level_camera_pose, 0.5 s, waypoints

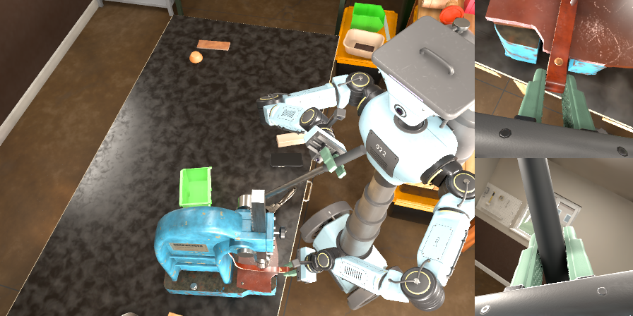R 177 844 491, 11 -33 -94, -73 -66 15, 23. L 74 1456 428, -64 77 6, 7 -1 100, 19. Camera 1537, -6 84 53, 100 8 0
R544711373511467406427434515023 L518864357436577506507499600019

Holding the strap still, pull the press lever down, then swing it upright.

R560731371520474406449415512000 L518864357436577506508499600000
